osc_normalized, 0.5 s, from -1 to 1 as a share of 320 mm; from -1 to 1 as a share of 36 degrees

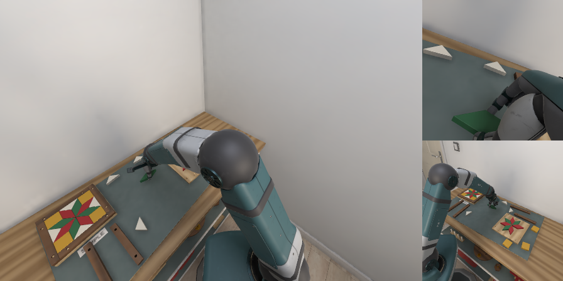R 373 503 79, -24 14 -96, 83 55 -12, 19, tips 16 23 124, 15 68 126, 7 44 68. Base. Camera 21 178 680, 71 4 -71, 6 -100 0

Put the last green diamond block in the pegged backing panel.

[0.302, -0.317, -0.001, -0.062, 0.047, -0.365, 0.94, -0.004, 0.000, 0.000, 0.000, 0.000, 0.000, 0.000, 0.000, 0.000, 0.000, 0.000, 0.000]
